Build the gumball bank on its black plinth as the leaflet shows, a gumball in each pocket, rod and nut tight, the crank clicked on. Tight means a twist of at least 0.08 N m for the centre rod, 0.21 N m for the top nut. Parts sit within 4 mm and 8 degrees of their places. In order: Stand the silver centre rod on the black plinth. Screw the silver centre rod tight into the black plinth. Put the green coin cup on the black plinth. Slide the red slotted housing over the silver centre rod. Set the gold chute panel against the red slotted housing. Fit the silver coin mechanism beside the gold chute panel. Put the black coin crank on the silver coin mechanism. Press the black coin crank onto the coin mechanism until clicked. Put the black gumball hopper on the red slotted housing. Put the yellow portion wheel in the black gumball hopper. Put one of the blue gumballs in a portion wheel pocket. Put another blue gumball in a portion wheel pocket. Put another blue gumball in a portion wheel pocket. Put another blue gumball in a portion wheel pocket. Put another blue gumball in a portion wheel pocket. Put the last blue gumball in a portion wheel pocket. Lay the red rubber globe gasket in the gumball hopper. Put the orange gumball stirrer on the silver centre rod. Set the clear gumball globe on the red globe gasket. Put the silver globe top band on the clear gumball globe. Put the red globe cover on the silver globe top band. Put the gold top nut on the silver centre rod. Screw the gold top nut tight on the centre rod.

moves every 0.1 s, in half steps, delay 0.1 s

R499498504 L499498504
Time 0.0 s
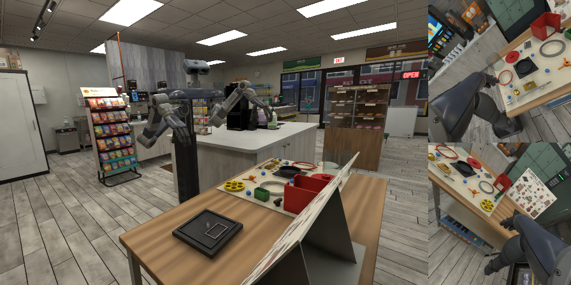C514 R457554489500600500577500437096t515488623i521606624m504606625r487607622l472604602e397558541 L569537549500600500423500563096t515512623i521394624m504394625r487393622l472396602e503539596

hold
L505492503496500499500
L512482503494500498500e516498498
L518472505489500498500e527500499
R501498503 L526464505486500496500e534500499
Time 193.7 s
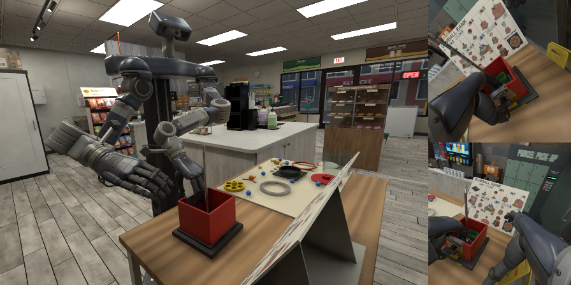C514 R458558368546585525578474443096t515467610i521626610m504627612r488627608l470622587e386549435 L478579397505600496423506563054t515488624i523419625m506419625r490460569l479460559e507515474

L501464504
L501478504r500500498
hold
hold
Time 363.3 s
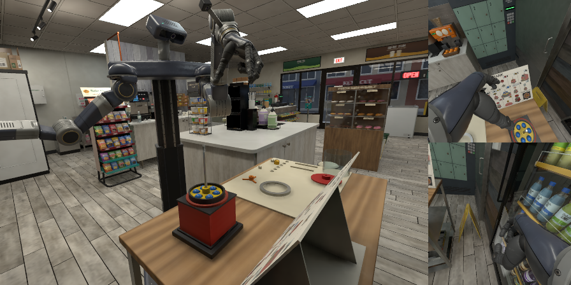C514 R327563372541591498520489403008t517531606i518564608m507543574r490540566l479539559e342532460 L513490384472590468423498563096t515511623i523398625m506400625r490460566l479461559e505510459

Li501496499
Lt500498501i500501500m500502500
L506508513500504500500t500486501i500509500m500511500
L512524529500512500500t500484501i500513500m500513500
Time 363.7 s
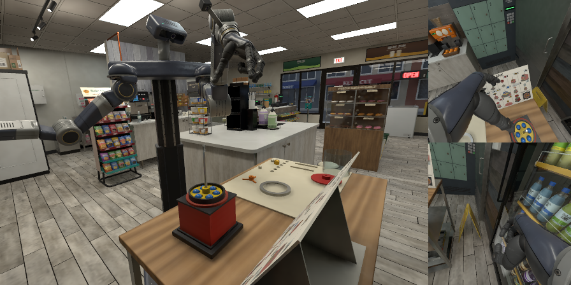C514 R327563372541591498520489403008t517531606i518564608m507543574r490540566l479539559e342532460 L513491385472590468423498564095t515509624i524400625m506399625r490460566l479461559e505511459

L520544546500522500500t500488500i500512500m500513500
L526558559502530499500t500494500i500513500m500513500
L530566566502534499500i500513500m500512500
L529568569500534497500t500498498i500512500m500512500
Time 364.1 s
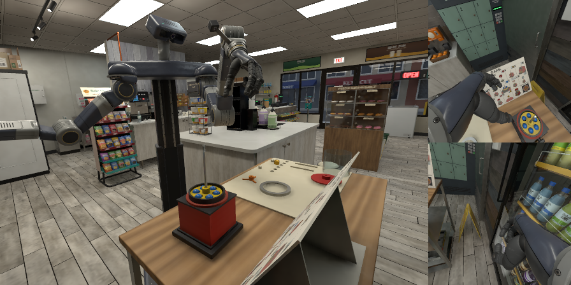C514 R327563372541591498520489403008t517531606i518564608m507543574r490540566l479539559e342532460 L518503397466591475438499579064t515496625i524417625m506416625r490460566l479461559e510525466

L529568569500534497500t500490499i500505500m500505500
L528568568502534499500t500488500i500505500m500505500
L528568568502534499500t500493500i500500501m500501500
L530568566502536499500t500496500i500504500m500504500
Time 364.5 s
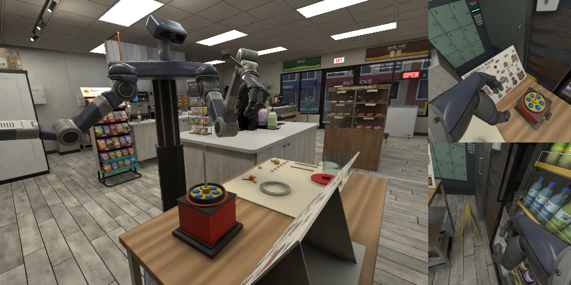C514 R327563372541591498520489403008t517531606i518564608m507543574r490540566l479539559e342532460 L524518412463592485461499592046t515485624i524424625m506424625r490460566l479461559e514538477

L530568566502536499500t500497500i500501500m500502500
L529568569500534497500t500499500i500502499m501500500
L529568569500534497500t500491499i500505499m500504499r500500499l500500499
L528568568500534497500t500497500i500499500m500500501r500500501l501500500
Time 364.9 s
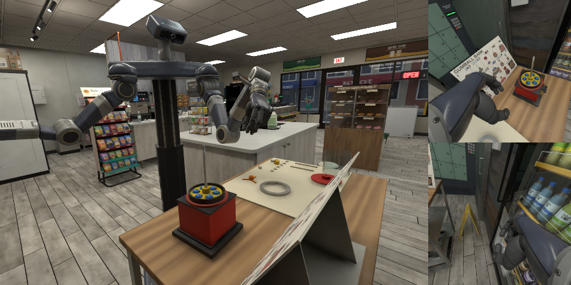C514 R327563372541591498520489403008t517531606i518564608m507543574r490540566l479539559e342532460 L530534427462593495487500599040t515482624i524427625m507426625r490460566l479461559e516548489

L528570568500534497500t500494500i500502500m500503500r500500499
L528570568500534497500t500502501i500497501m500498501r500500501l500500501e511526551
L528568568500534497500m500499500e522522560
L528568568499536498500i500498500e527518569
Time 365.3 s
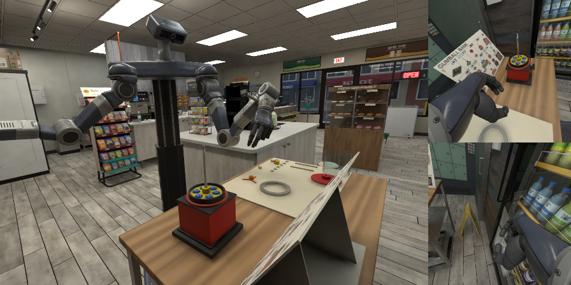C514 R327563372541591498520489403008t517531606i518564608m507543574r490540566l479539559e342532460 L536549442465593505513500599039t515479625i524426626m506426625r490460566l479461560e518554501

L528568568499534498500e527514569
L528570568500534497500e524512566
L527570569500534497500e524506563
L527568569499534498500e522502560
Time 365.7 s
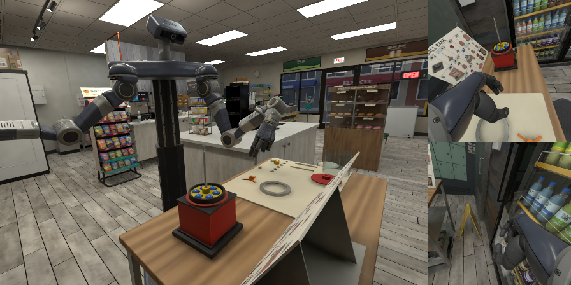C514 R327563372541591498520489403008t517531606i518564608m507543574r490540566l479539559e342532460 L542565457469594514539500592040t515480625i524426625m506426625r490460566l479461560e523557516

L527566566499534498500e521498556
L527566566499534498500e520496551
L523560559499530498500e516494541
L519546547499524498500e512496529
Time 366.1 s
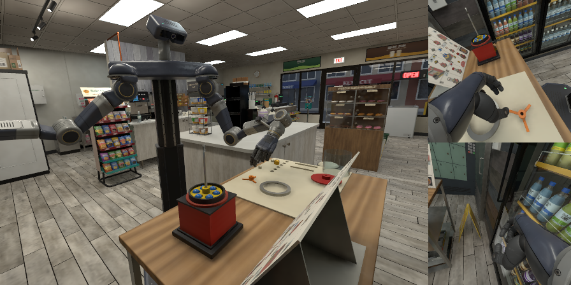C514 R327562372541591498520489403008t517531606i518564608m507543574r490540566l479539559e342531460 L547580471473594520560500580040t515480625i524426625m506426625r490460566l479461560e526556528

L512528529499514498500e509496516
L506510513
hold
L501498502500500500500
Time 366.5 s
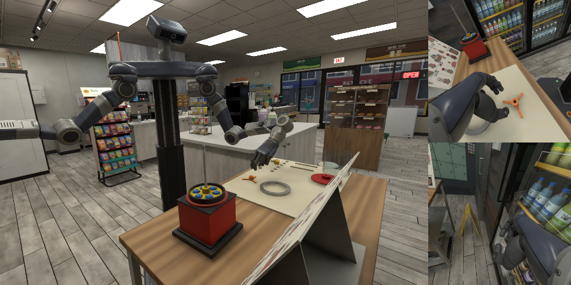C514 R327563372541591498520489403008t517531606i518564608m507543574r490540566l479539559e342531460 L549583475475595521565500576040t515480625i524426625m506426625r490460566l479461560e527556530

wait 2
L500500503
hold
L498500501
hold
L498500501
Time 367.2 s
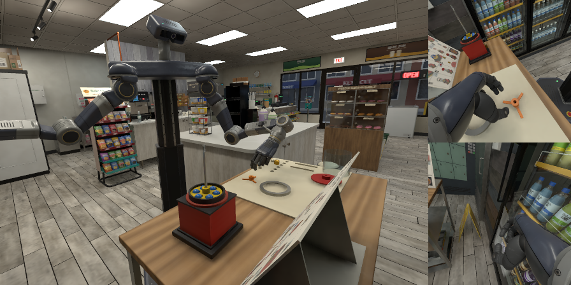C514 R327563372541591498520489403008t517531606i518564608m507543574r490540566l479539559e342532460 L549583474475595521565500576040t515480625i524426625m506426625r490460566l479461560e527556530

hold
hold
L492518512e491506511
L481536521e480510522
L478548524e470514520
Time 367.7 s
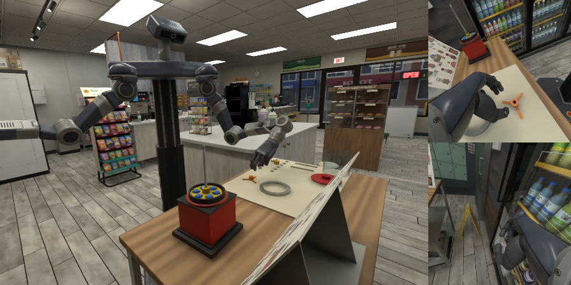C514 R327563372541591498520489403008t517531606i518564608m507543574r490540566l479539559e342532460 L547586476475595521565500576040t515480625i524426625m506426625r490460566l479461560e525557533

L480554522e466514513
L486552514
L495542507
L498524504
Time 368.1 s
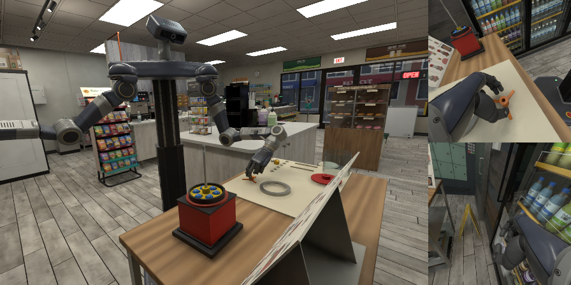C514 R327563372541591498520489403008t517531606i518564608m507543574r490540566l479539559e342532460 L543597479475595521565500576040t515480625i524426625m506426625r490460566l479461560e519559534

L500508503
hold
Lt499501500
Lt499495500i500504500m500504500
Li500505500m500505500
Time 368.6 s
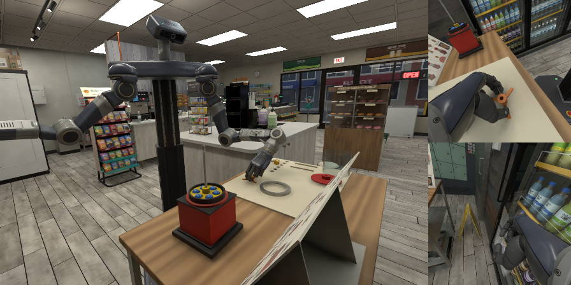C514 R327563372541591498520489403008t517531606i518564608m507543574r490540566l479539559e342532460 L543599479476595521565500576040t516480625i524426625m506426625r490460566l479461560e519559534

Lt499495500m500505500
Lt499494500i500505500m500505500
Lt499494499i500505500m500505500
Lt499493499i500505500m500505500
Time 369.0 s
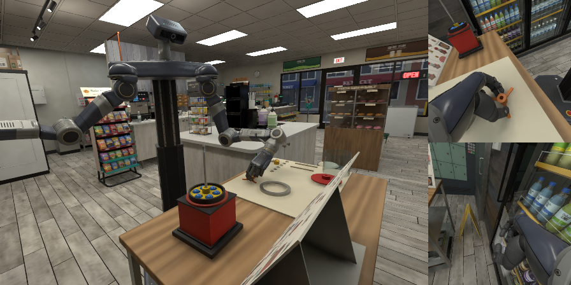C514 R327563372541591498520489403008t517531606i518564608m507543574r490540566l479539559e342532460 L544599479476595521565500576031t516478625i524432625m506433625r490460566l479461560e519559534

Lt499493499i500505500m500505500
Li500505500m500500499
Lt499495500i500499500
Li500499500m500499500
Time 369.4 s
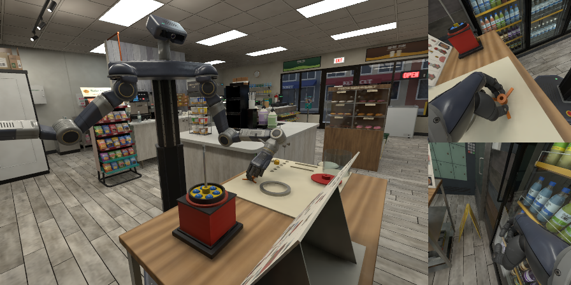C514 R327563372541591498520489403008t517531606i518564608m507543574r490540566l479539559e342532460 L543599479476595521565500576023t516473624i524437626m506436625r490460566l479461560e519559534

Lt499495500
Lt499494500
hold
R501498502 Lt498494500
